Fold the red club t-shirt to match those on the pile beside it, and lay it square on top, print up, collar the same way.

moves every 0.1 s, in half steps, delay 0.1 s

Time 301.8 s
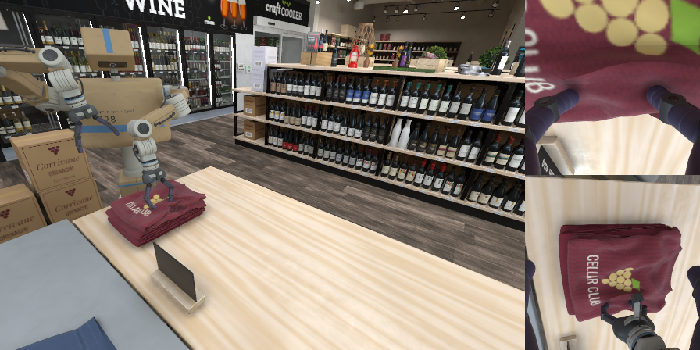C527 R340589483515597519561476576126t500425646i500574647e274517473 L402647462520597484563500578058t500538646i500463647e411559516

L502508504
L502508502
L502506502
L500506502
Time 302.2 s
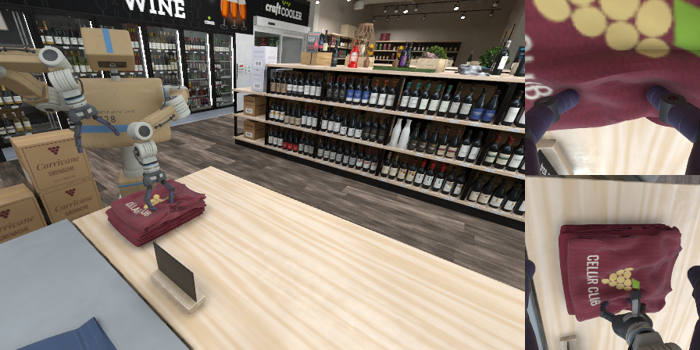C527 R340589483515597519561476576126t500425646i500574647e274517473 L402650462520597484563500578058t500538646i500463647e411560516

L500506502
L500506504
L502506504
L502506502
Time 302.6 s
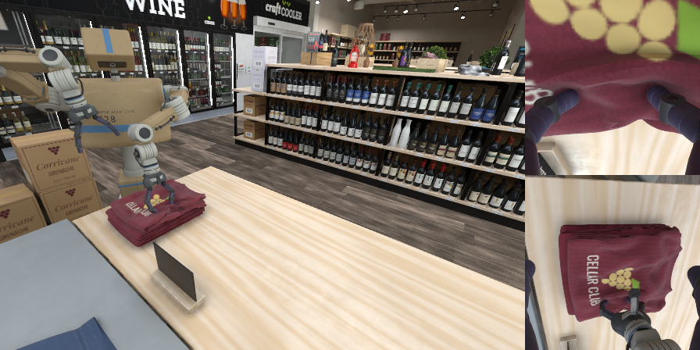C527 R340589483515597519561476576126t500425646i500574647e274517473 L402651462520597484563500578058t500538646i500463647e410562516

L502506502i500499500
R500498502 L500506502t500499500
L500496504
R500498504
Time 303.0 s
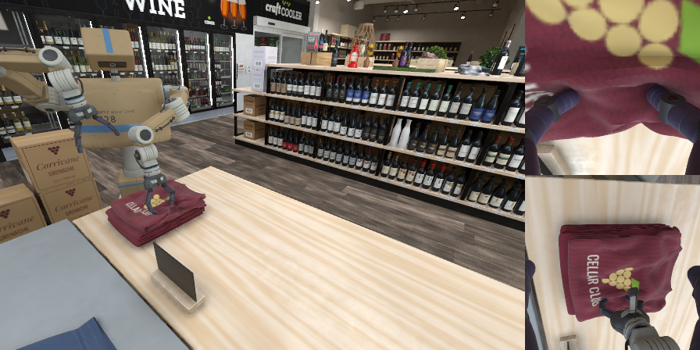C527 R340589483515597519561476576126t500425646i500574647e274517473 L403653461520597484563500578058t500538646i500463647e410563516

hold
Lt500500499
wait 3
L502500502
L502502500t500500501i500499500
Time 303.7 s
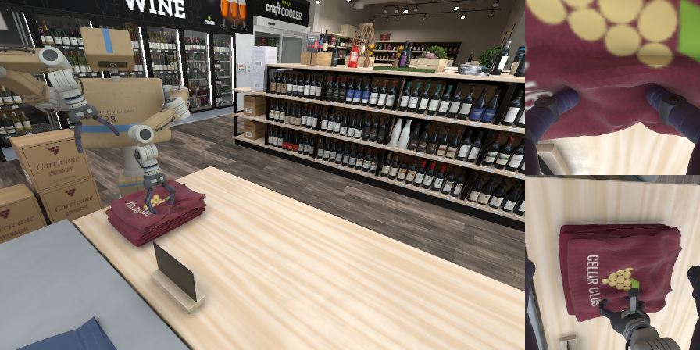C527 R340589483515597519561476576126t500425646i500574647e274517473 L403652462520597484563500578057t500537645i500463647e410563516

L504500498
L504500498
L506500498
L506500497498500500500
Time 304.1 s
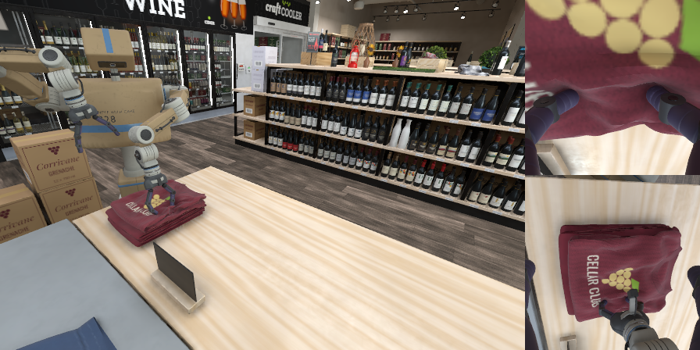C527 R340589483515597519561476576126t500425646i500574647e274517473 L403653461520597484563500578058t500537646i500463646e409563516

L508500497t500501500
L508498497
L508498497
L506500497
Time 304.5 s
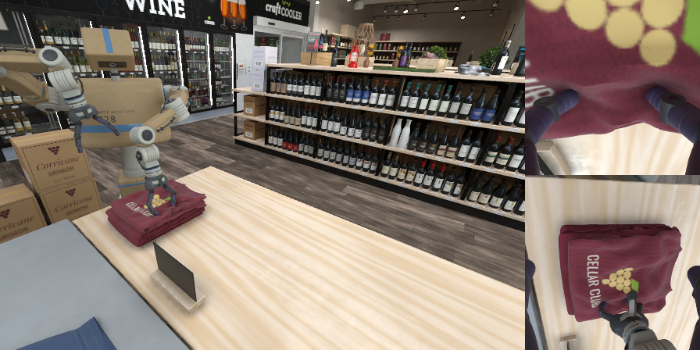C527 R340589483515597519561476576126t500425646i500574647e274517473 L405653459520597483563500578058t500538646i500463646e409563516

L506500497
L506498497
Li500498501
hold
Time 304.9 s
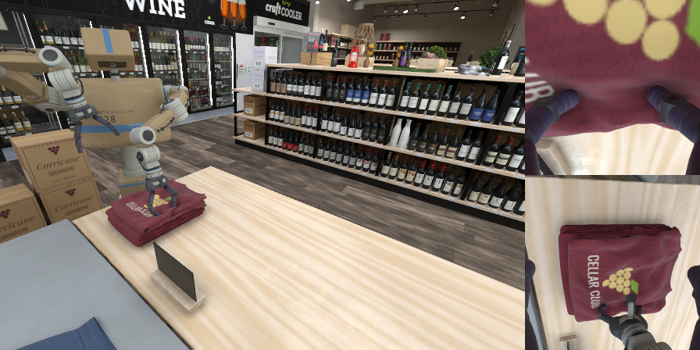C527 R340589483515597519561476576126t500425646i500574647e274517473 L406653458520597484563500578058t500538646i500463646e408564516

Lt500499500
L502498504
hold
L502492504i500499500
L502484504
L502480504
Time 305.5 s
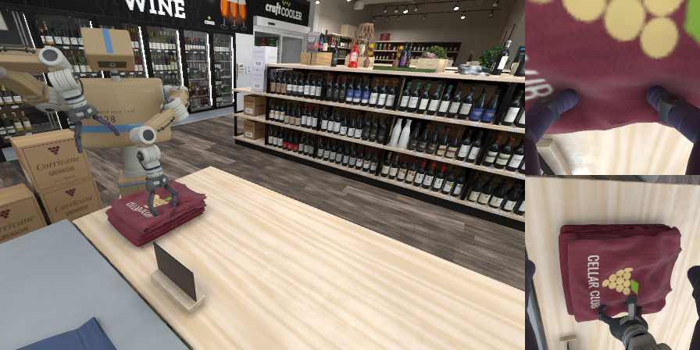C527 R340589483515597519561476576126t500425646i500574647e274517473 L406652458520596483563500578058t500537646i500462647e408563516

L502476504502500502500
L503468506i500501500
L503460506500500500500
L503456506
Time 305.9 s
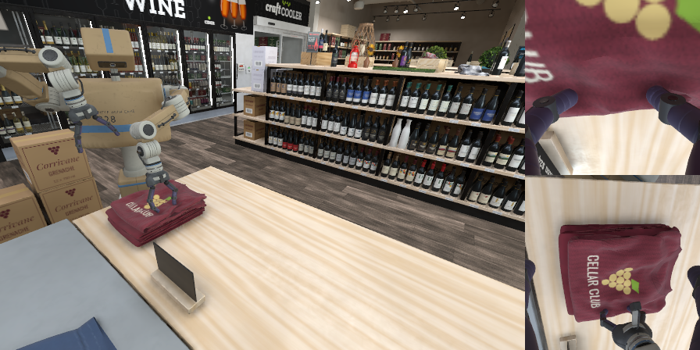C527 R340589483515597519561476576126t500425646i500574647e274517473 L407647458520597484563500578058t500537646i500462647e410560516

L503462506
L503474506e498480502
hold
hold
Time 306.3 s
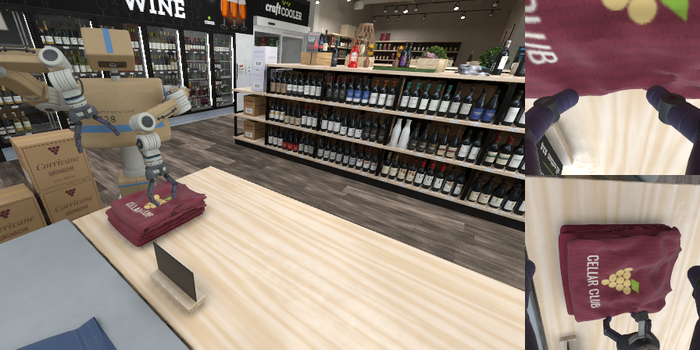C527 R340589483515597519561476576126t500425646i500574647e274517473 L408640458520597484563500578058t500537646i500463647e412554517

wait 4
L500498506
hold
hold
hold
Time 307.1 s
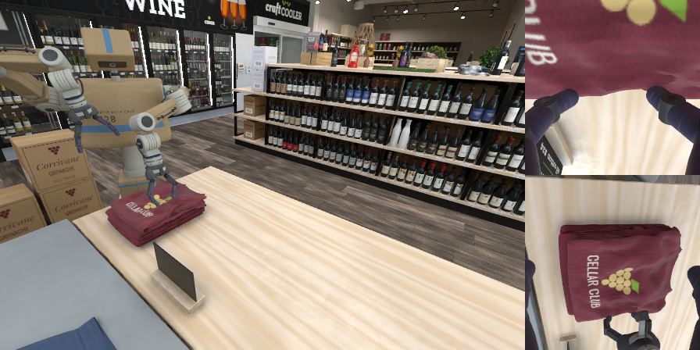C527 R340589483515597519561476576126t500425646i500574647e274517473 L408641459520597484563500578058t500537646i500463647e412554517

L509484513502512500500t500512500i500489499
L518470522504524500500t500524500i500477499
L524466526506530500500t500533500i500466500e537458517
L524468528506530500500t500526499i500475500
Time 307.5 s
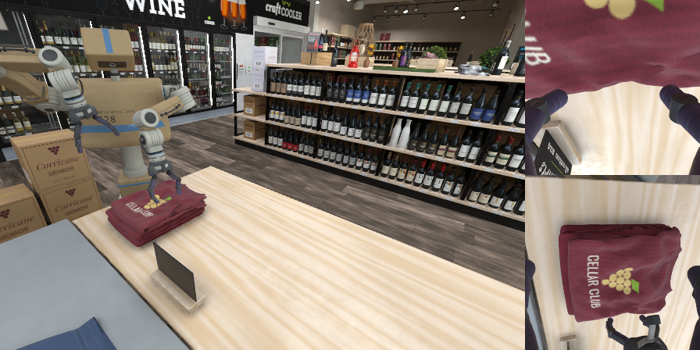C527 R340589483515597519561476576126t500425646i500574647e274517473 L410637461518597483571499570090t500555647i500448647e416552518

L524468528506528500500i500485499
L524470526506528500500
L524470526506530500500t500501500
L522470526506530500500
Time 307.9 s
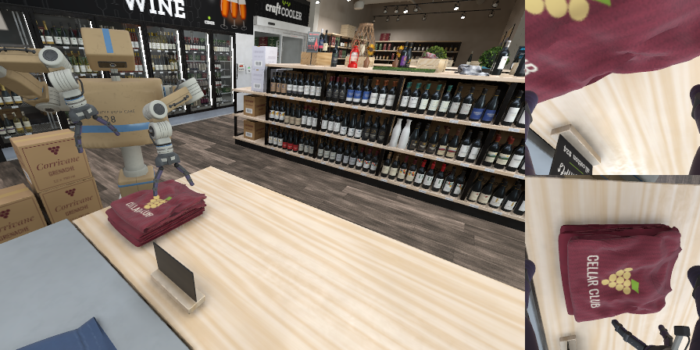C527 R340589483515597519561476576126t500425646i500574647e274517473 L415631466514598484585497552126t500575646i500426647e425544523

L522468526506528500500
L524468526508528501500
L524468526508530501500t500499500
L524468526506530500500
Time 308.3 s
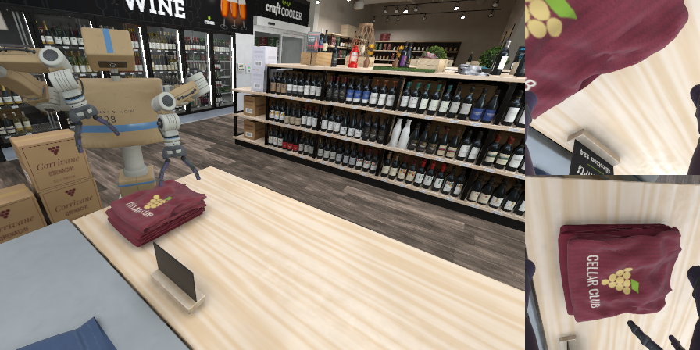C527 R340589483515597519561476576126t500425646i500574647e274517473 L420625471510598485594495532126t500575646i500426647e431538528

L522470528506530500500
L522468526506528500500
L522468524506528500500
L522470526506528500500
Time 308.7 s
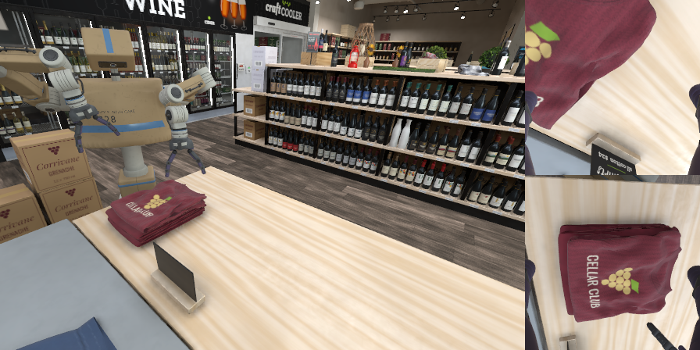C527 R341589483515597519561476576126t500425646i500574647e274517473 L426618477507599487599495510126t500574646i500426647e437534534

L522470526506528500500
L522468526506530500500
L522468526506530500500
L522468526506530500500
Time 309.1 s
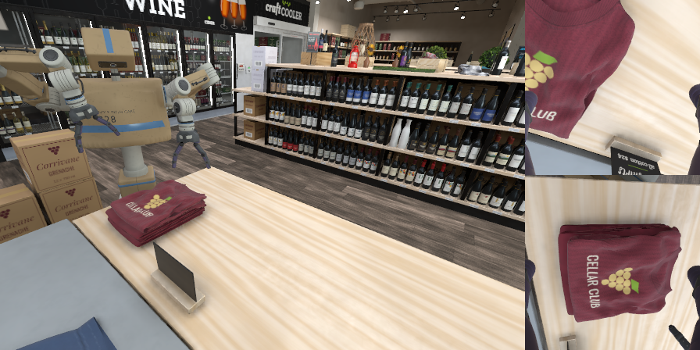C527 R341589483515597519561476576126t500425646i500574647e274517473 L431612482504599490599495488126t500574646i500426647e440529539

L520470526506528500500e497476514
L520468524506528500500
L520468524506528500500
L522468526506530498500
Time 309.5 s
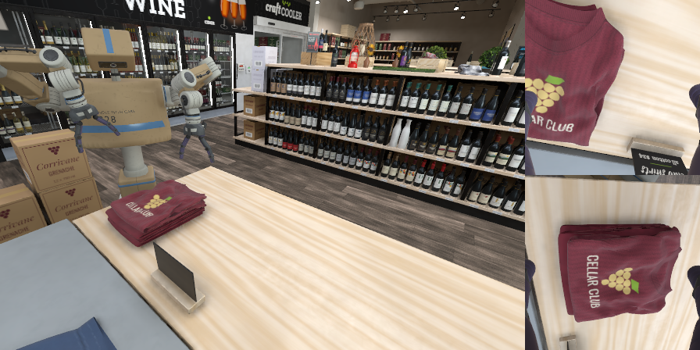C527 R341589483515597519561476576126t500425646i500574647e274517473 L436606487501600494594497466126t500574646i500426647e441524544

L522470526506530498500
L520470526506530500500
L520468526506528500500
L518470522506526500500
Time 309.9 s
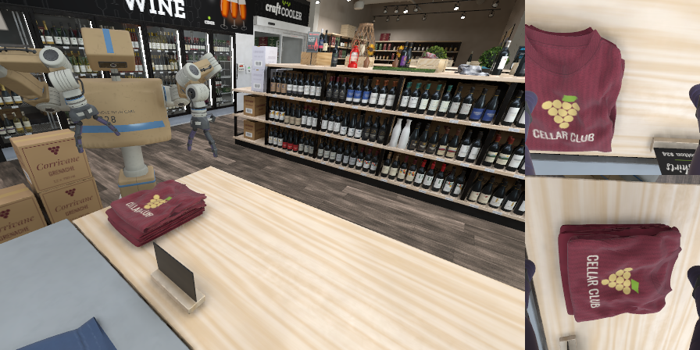C527 R341589483515597519561476576126t500425646i500574647e274517473 L441599492500600498584499446126t500574646i500426647e441520548

L511480515504516500500
hold
hold
hold
hold
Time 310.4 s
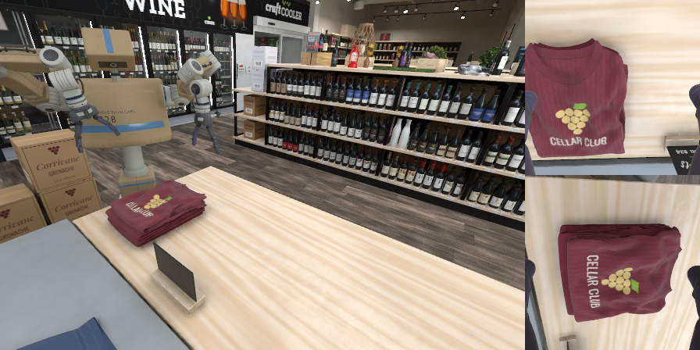C527 R341589483515597519561476576126t500425646i500574647e274517473 L443596495499600500578500438126t500574646i500426647e440518549

L496498502
hold
L496498500
hold
L496498502
hold
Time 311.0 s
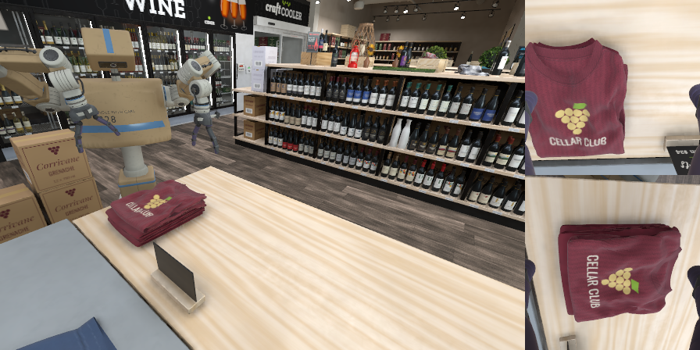C527 R341589483515597519561476576126t500425646i500574647e274517473 L443597494500600500578500438126t500574646i500426647e440518549

hold
hold
hold
hold
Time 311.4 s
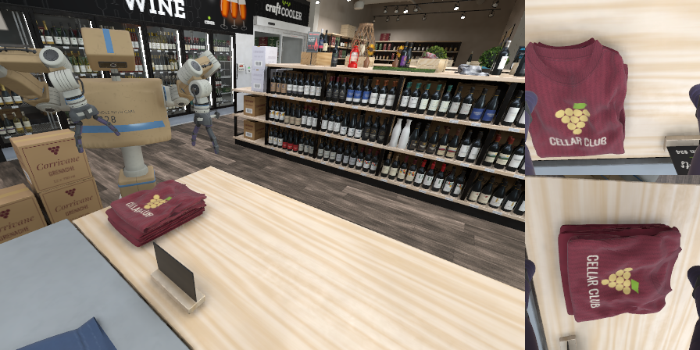C527 R341589483515597519561476576126t500425646i500574647e274517473 L443597494500600500578500438126t500574646i500426647e440518549

hold
hold
hold
hold
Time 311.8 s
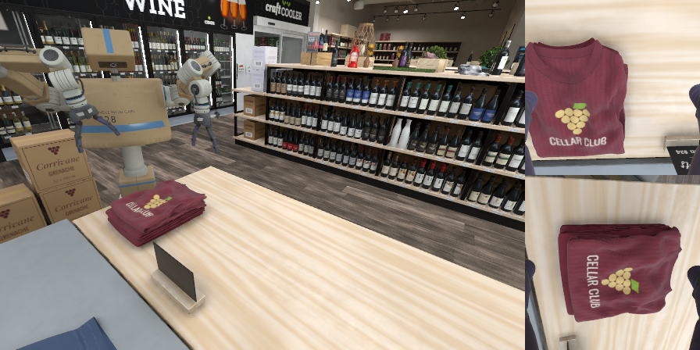C527 R341589483515597519561476576126t500425646i500574647e274517473 L443597494500600500578500438126t500574646i500426647e440518549

done
